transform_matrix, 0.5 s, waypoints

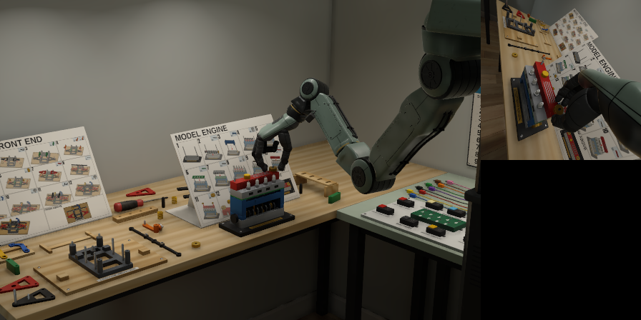R 691 -7 989, 0 -1 -100, 70 71 -1, 30, tips 19 32 148, 31 81 150, 9 81 150, -13 48 80. Base. Camera -873 1419 1648, 74 -61 -29, -64 -77 0
matrix: -0.711 0.703 0.001 0.691 0.703 0.711 -0.012 -0.007 -0.009 -0.008 -1.000 0.989; gripper: 0.030; thumb: 0.019 0.032 0.148; index: 0.031 0.081 0.150; middle: 0.009 0.081 0.150; ring: -0.013 0.048 0.080
base: 0.000 0.000 0.000

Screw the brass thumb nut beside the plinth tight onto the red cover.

matrix: -0.868 0.496 0.003 0.692 0.496 0.868 -0.004 -0.007 -0.005 -0.002 -1.000 0.990; gripper: 0.031; thumb: 0.020 0.032 0.148; ring: -0.013 0.049 0.080
